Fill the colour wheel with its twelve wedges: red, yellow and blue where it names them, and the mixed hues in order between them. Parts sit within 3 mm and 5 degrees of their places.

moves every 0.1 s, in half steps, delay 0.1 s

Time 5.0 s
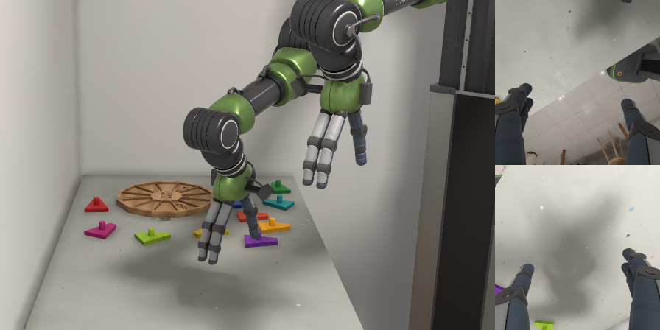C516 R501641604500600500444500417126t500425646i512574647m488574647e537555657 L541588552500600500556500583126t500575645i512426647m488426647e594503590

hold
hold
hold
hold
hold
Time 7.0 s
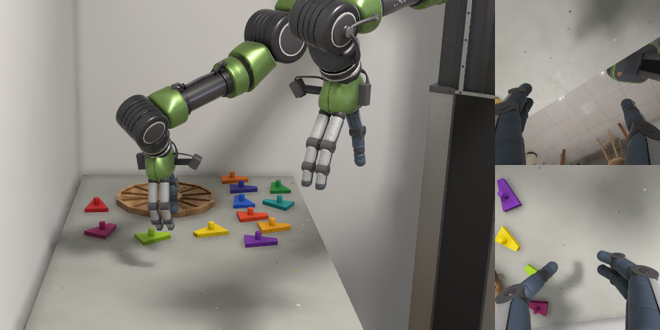C516 R469642643514599510485512402058t500462646i512537647m488537647e521554670 L541589551500600500556500583126t500575645i512426647m488426647e594503590

R425498655498474501500t500513500i500488500m500488500
R425498652495472504500t500505499i500496499m500496499
R423498650494470508500t500515495i500488497m500488497
R422498649492468509500t500503499i500498499m500498499
R420498646492464512500t500514495i500489497m500489497
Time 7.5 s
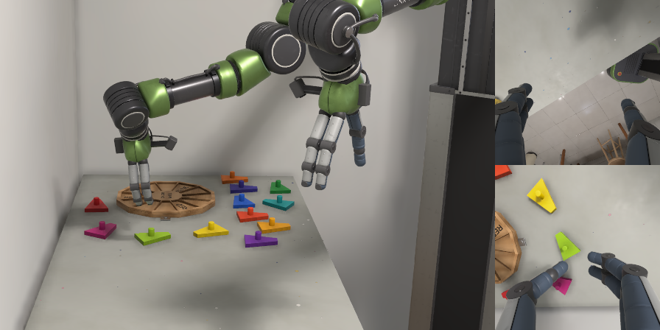C516 R451642677512599510506510401023t500481644i512521645m488521645e521562686 L541589551500600500556500583126t500575645i512426647m488426647e594503590

R417498645490462513500t500497502i500500501m500500501
R417500643492460515500t500505499i500495499m500495499
R416498641493460516500t500493503i500503502m500503502
R414500640496460520500
R416498638497462521500
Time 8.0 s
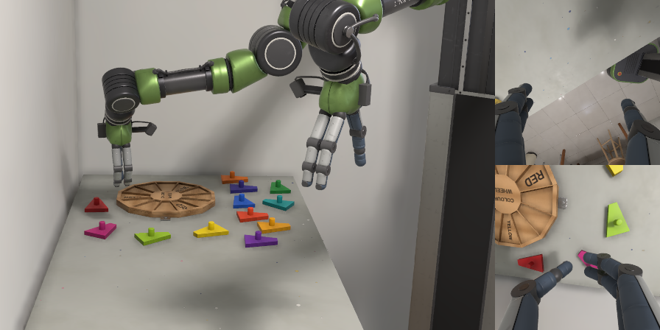C516 R434643706501600506531505405018t500483644i512517645m488517645e522566700 L541589552500600500556500583126t500575645i512426647m488426647e594503590

R419498636497466521500
R428498622499470520500
R438498606499474520500
R453498577499480514500
R469498553498486510500
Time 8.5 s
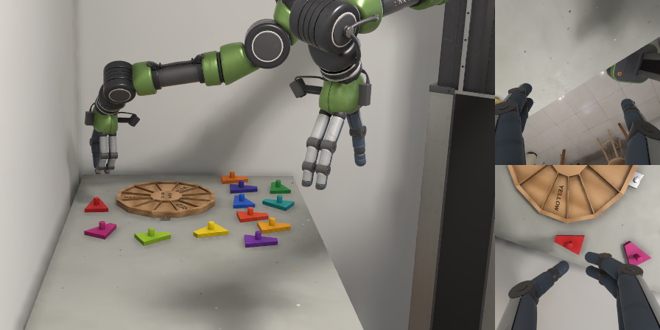C516 R418643731488599504550509414023t500479645i512519646m488519646e518564712 L541589552500600500556500583126t500575645i512426647m488426647e594503590

R484496527
R495496512500496503500
hold
R503496500
hold
hold
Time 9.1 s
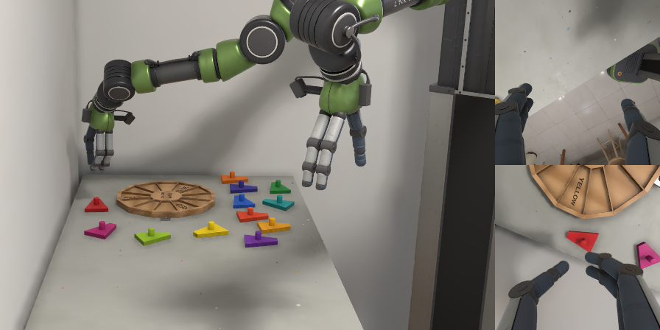C516 R415643736485599502554510417023t500479645i512519646m488519646e515562715 L541589552500600500556500583126t500575645i512426647m488426647e594503590

hold
hold
R506494500
hold
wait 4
R503508500e496506498 L507506505e501520502
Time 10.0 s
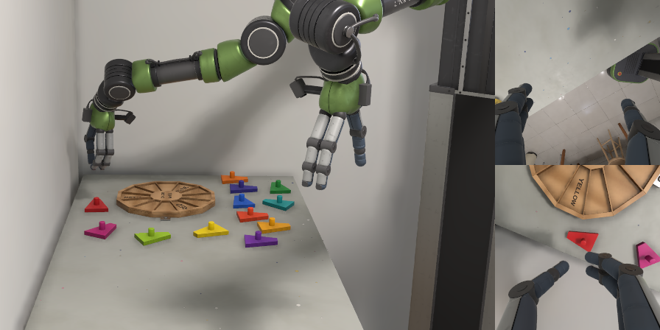C516 R415643736485599502554510417023t500479645i512519646m488519646e516562715 L541589552500600500556500583126t500575645i512426647m488426647e594503590

R503524500e496524498 L507524505e501536502
R506544500e494542500 L507544505e501558502
R503558500e493548498 L505558503e503576503
R503562500e492552499 L505564503e503582503
R503558500e494554500 L507560502e501574502
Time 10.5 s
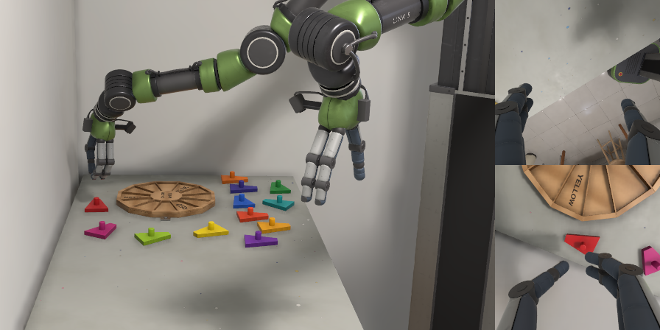C516 R415650736485599502554510417023t500479645i512519646m488519646e516568715 L541596552500600500556500583126t500575645i512426647m488426647e594510590

R503544500e499554498 L508546503e500552500
Re500538500 L507524502e499530498
R504508502
L507500505
hold
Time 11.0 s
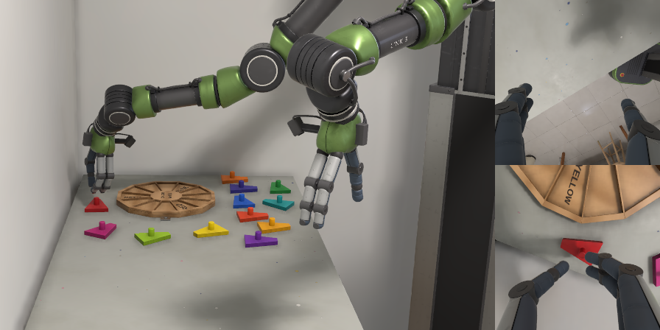C516 R415657736485599502554510417023t500479645i512519646m488519646e516578715 L541604551500600500556500583126t500575645i512426647m488426647e594518590

hold
R503498500
hold
R504504499
R506514498
R507526496
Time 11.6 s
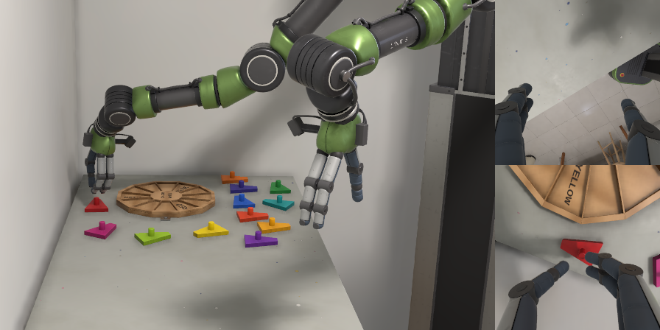C516 R415658736485599502554510417023t500479645i512519646m488519646e516578715 L541604552500600500556500583126t500575645i512426647m488426647e594519590

R506536498
R504538499t500504500i500496500m500496500
R503530500
R503520500t500504500i500495500m500495500
Rt500504500i500495500m500495500
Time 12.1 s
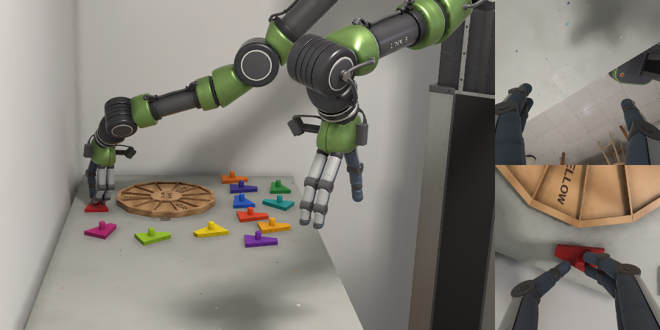C516 R416665736485599502554510417017t500482645i512516646m488516646e513575715 L541604552500600500556500583126t500575645i512426647m488426647e594519590

Rt500504500i500496500m500495500
R506500500t500504500i500496500m500495500
Rt500504500i500496501m500495500
Rt500504500m500495500
R504498502t500499500i500501501m500495500
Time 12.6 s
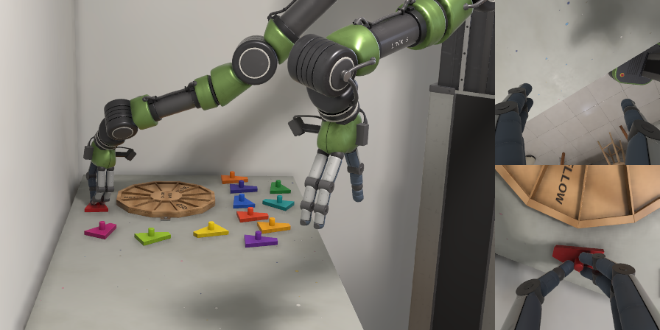C516 R416666736485599502554510417006t500487645i512510646m488510647e511574715 L541604552500600500556500583126t500575645i512426647m488426647e594519590

R504490502t500502499i500500499m500499499
R504480502t500505498i500497499m500497498
R508460501t500506498i500497499
R518446500498496501500t500504499i500498499m500498499
R540440500497492500500i500497499
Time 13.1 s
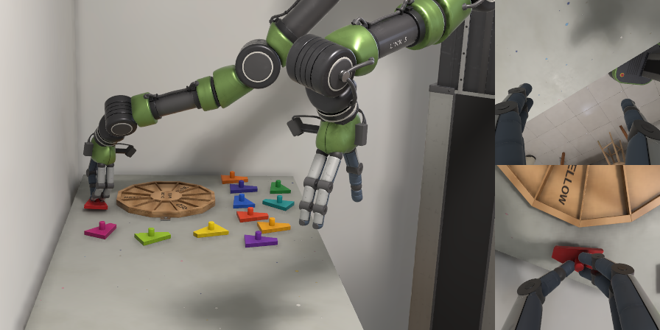C516 R416662736485599502554510417004t500488645i512510646m488508646e514576715 L541604552500600500556500583126t500575645i512426647m488426647e594519590

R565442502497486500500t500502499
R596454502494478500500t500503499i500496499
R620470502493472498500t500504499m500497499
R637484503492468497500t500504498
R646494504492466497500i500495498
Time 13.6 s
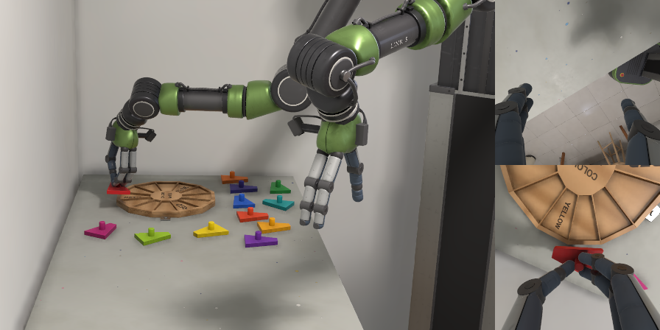C516 R431653736485599497564507424004t500489645i512510646m488508646e534588715 L541604552500600500556500583126t500575645i512426647m488426647e594519590

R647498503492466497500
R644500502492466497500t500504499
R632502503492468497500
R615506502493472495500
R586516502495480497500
